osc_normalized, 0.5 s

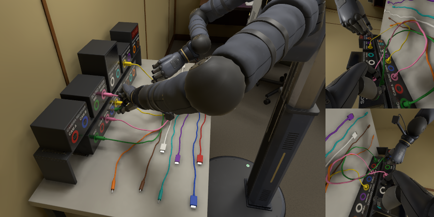R 446 18 180, 70 -28 -66, 37 93 0, 12, tips 15 28 124, 15 66 126, 6 44 74, -10 41 66, -21 40 59. L 540 201 152, 71 2 -71, -13 99 -10, 2, tips 15 -35 124, 17 -58 125, 7 -45 63, -10 -43 56, -22 -42 51. Base. Camera 265 830 673, 15 -77 -61, -98 -19 0

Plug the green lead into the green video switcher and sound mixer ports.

[0.000, 0.000, 0.000, 0.000, 0.000, 0.000, 0.74, 0.000, 0.000, 0.000, 0.000, 0.000, 0.000, 0.000, 0.000, 0.000, 0.000, 0.000, 0.000, 0.000, 0.000, 0.000, 0.005, 0.032, 0.112, 0.152, -0.130, -0.177, 0.99, 0.008, 0.000, 0.000, 0.000, 0.000, 0.000, 0.000, 0.000, 0.000, 0.000, 0.000, 0.000, -0.001, -0.003, -0.006, 0.000, 0.000, 0.000]
